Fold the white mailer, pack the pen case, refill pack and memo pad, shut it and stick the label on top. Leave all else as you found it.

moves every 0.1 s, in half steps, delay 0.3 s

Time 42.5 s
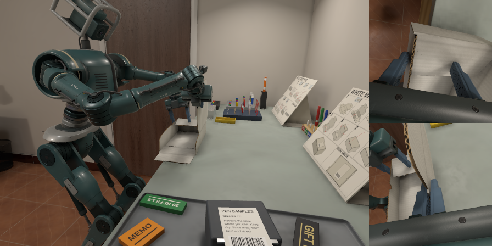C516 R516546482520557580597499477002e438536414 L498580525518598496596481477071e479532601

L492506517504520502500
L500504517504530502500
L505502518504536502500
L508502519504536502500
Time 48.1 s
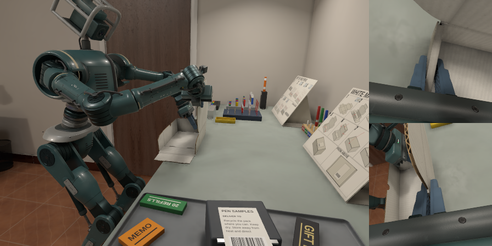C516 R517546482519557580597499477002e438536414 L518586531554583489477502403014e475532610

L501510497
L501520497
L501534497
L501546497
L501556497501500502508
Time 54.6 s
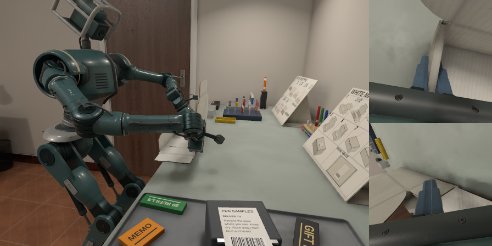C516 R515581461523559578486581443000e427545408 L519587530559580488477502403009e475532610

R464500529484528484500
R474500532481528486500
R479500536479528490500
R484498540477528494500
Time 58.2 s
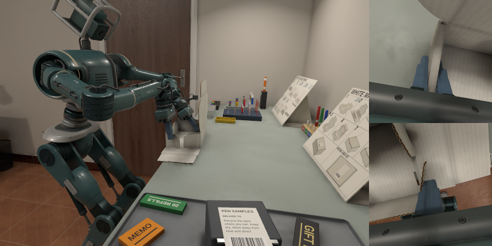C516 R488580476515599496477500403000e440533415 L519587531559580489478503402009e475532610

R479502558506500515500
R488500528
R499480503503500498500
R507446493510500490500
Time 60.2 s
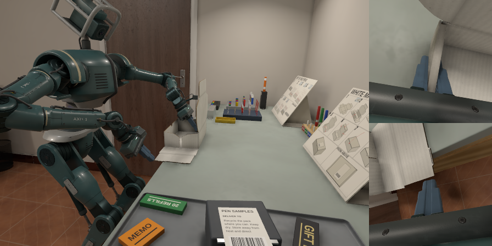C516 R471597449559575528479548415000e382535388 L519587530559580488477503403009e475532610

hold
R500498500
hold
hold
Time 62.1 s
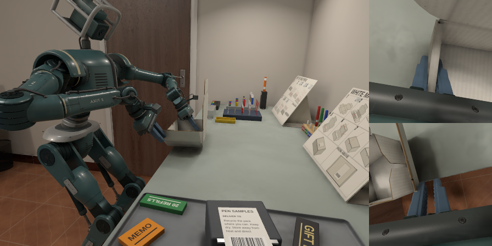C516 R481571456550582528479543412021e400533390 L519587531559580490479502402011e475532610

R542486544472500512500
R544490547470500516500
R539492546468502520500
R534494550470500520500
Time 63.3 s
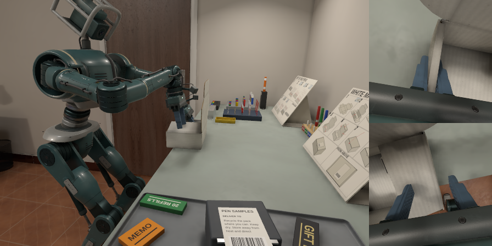C516 R498571481515599496477499403059e446530423 L519587531559580490478503402010e475532610

R499560491502502511500
R498556494501500509484
R498536494
R497514492498500501477
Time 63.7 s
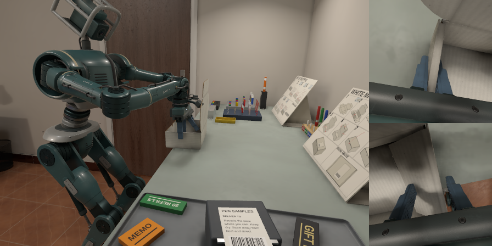C516 R498583480503600499477500403047e446536425 L519587531559580489478502403009e475532610

R499502491
R498502489498500501490
R498502487498502501490
R498502487496502501490
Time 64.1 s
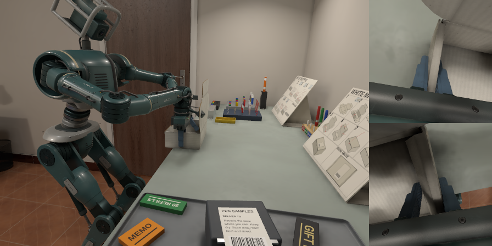C516 R497589480500600500477500403027e445538425 L519588530559580488477502403009e475533610

R499502488496502501490
R499502491496502501490
R500502493496502501491
R499504496496502501492
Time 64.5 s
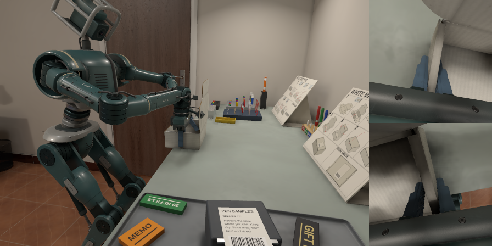C516 R497589478501600501477502403019e444538424 L519587530559580488477502403009e475532610

R499504496496500501492
R499504496496500501492
R501504497496502501494
R501502497497502502495
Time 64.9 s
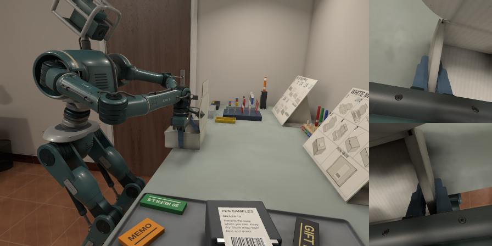C516 R497589478501600501477502403014e444538423 L519587530559580488477502403009e475532610

R501502497498502501495
R500502500497502499495
hold
hold
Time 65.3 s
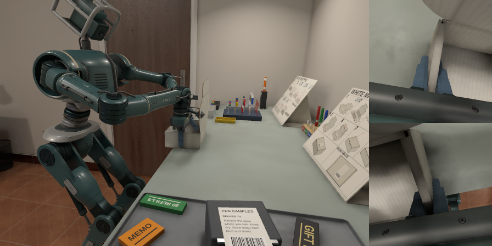C516 R497589478500600501477501403009e444538423 L519587530558580488477502403009e475532610

R502502499498500501510
R502502499498500501505
hold
hold
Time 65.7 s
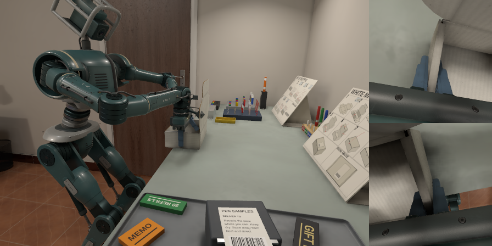C516 R497589478501600500477500403009e444538424 L519587530559580488477502403009e475532610

R500498500499502498500
R504494499497500485500
R509488496494500473500
R512484497492498467500e490486478
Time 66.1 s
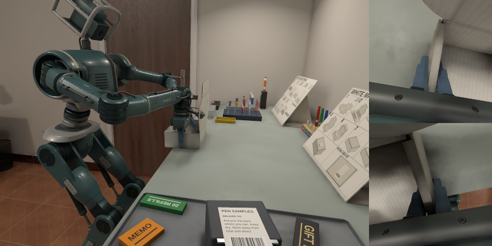C516 R497589478500600500477500403014e444538424 L519587530559580488477502403009e475532610

R513484498492498467500e489490481
R517490496492500467500e490498485
R518494495492500467500
R521498495489498466500
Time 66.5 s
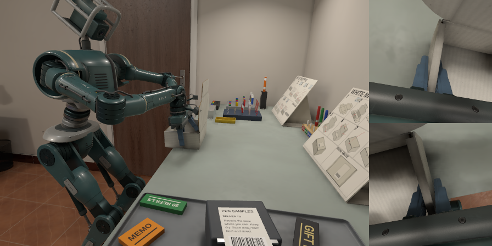C516 R499587477520598495478499403014e442536420 L519587530559580488477502403009e475532610

R523498494489498466500
R523498494489500466500
R521498495491500470486
R512504499495498482500
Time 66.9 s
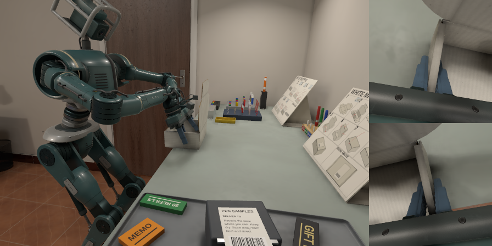C516 R503586476543589489478498402014e440537418 L519587530559580488477502403009e475532610

R504506499
R500506500499500498500
hold
R499516498
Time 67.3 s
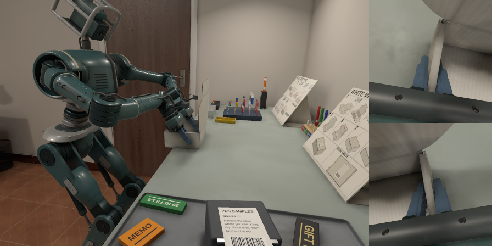C516 R507586475558580485478497403014e439539417 L519587530559580488477502403009e475532610

R499528498
R499542498
R498550497495502503508e501514509
R495548496
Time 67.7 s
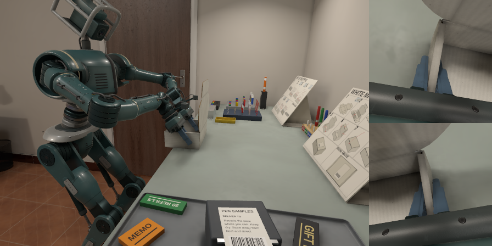C516 R507586476559579486478499402009e439540417 L519587531559580488477503403009e475532610

R498542497493502505510
R498538497496502501506
hold
hold
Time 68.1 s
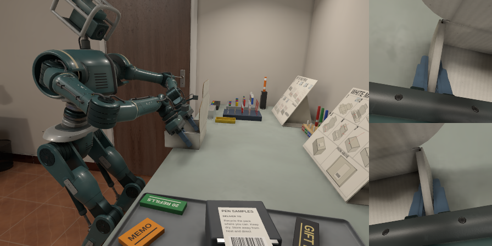C516 R507588476558580486478499402014e439540417 L519587531558580489477503403009e475532610

hold
hold
R502530496
R502510496
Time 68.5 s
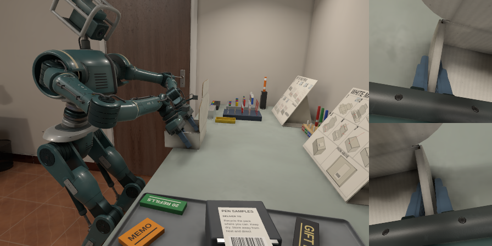C516 R506589476556581486478499402016e439540417 L519587531559580489477503403009e475532610

R502490496
R503486498
hold
hold
hold
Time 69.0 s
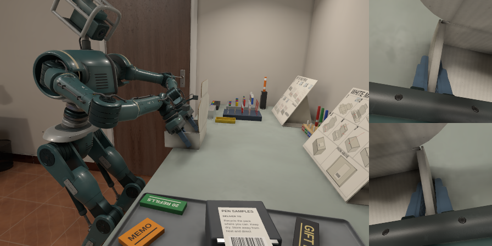C516 R507587475557581485478497403016e439539417 L519587530559580488477502403009e475532610

hold
hold
hold
hold
hold
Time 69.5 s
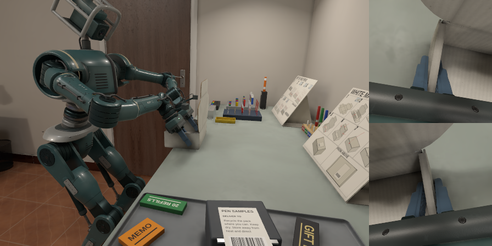C516 R507587475558580484478497403016e439539417 L519587530559580488477502403009e475532610

R498498501500500500508
R498490501500500500509
R489456505
R479420505500500500504e506462491
R471406500502500503500e503450483
R466414489506500508510
R461428471513500515500
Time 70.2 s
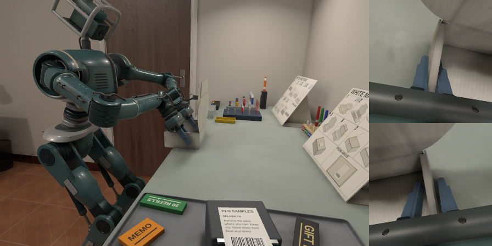C516 R505580476558580484478497403029e440535416 L519587530559580488477502403009e475532610

R456438453520500523512 L500496500
R452446443524500527500 L500478500
R450446442524498527512 L500462500
R449444443524498527500 L500470500
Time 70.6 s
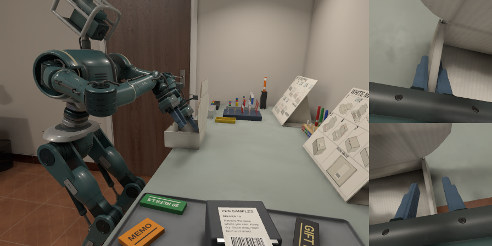C516 R497563472552585490478502402043e435528409 L519587531559580488477502403009e475532610

R454448447523498526500 L500488500
R473468468514500517500
hold
hold
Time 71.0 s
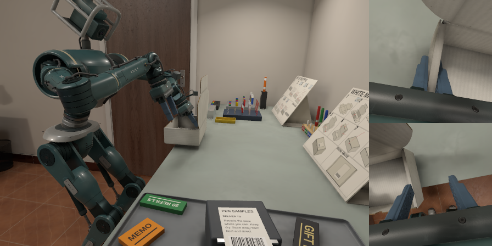C516 R487551460534594506478515404060e423523398 L519582531559580488477503403009e475530610

R500502500
hold
B501498501
B503494503
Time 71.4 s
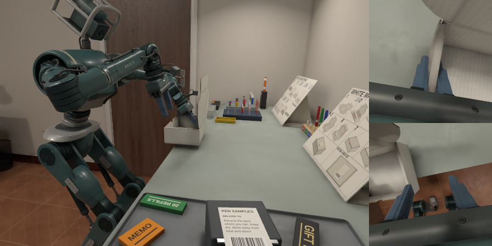C516 R484548457529595510477517404060e422522398 L519582531559580488477503403009e475530610

B505489505
B507486507
B509482509
B511478511
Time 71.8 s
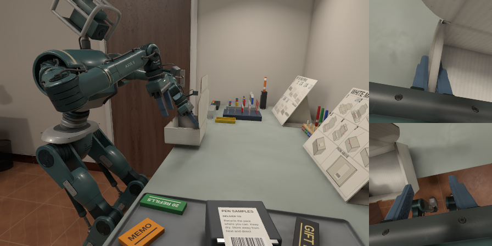C516 R485548455529595510478517404060e424522396 L520582529559580489478503403009e475530609

B513475512
B514472514
B516469515
B517467516
